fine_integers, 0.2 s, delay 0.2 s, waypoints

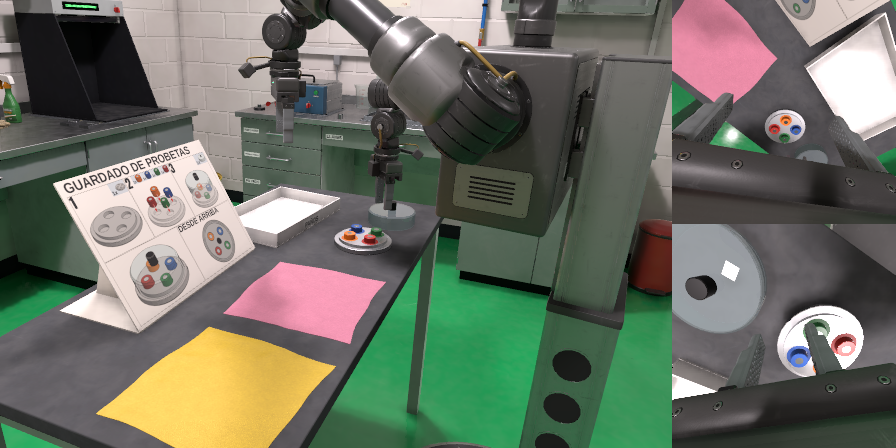R 415 -253 95, 0 0 -100, -75 66 0, 47. L 545 23 311, 1 0 -100, 68 -73 1, 110. Base. Camera -119 960 532, 46 -82 -36, -87 -50 3
41451,-25271,9493,-12991,28594,78,4666,54486,2291,31060,29182,11515,144,11000,0,0,0

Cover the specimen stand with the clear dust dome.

42727,-33866,9768,-13103,28529,50,4666,54478,2270,31036,29183,11517,146,11000,-83,0,-6
